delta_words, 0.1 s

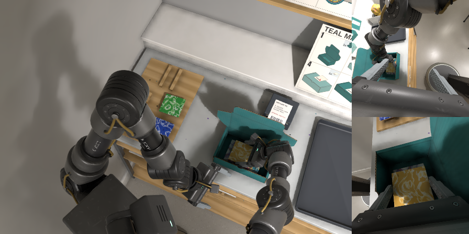R 203 1528 555, -57 77 27, 43 0 90, 94. L 67 1194 312, 57 82 -2, -55 36 -75, 110. Base. Camera 1574, -5 90 43, 100 5 0

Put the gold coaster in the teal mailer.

R right 0 open 11 L left 2 down 6 away 14 tipnear 1 ccw 1 tipleft 1 close 40 B500500500
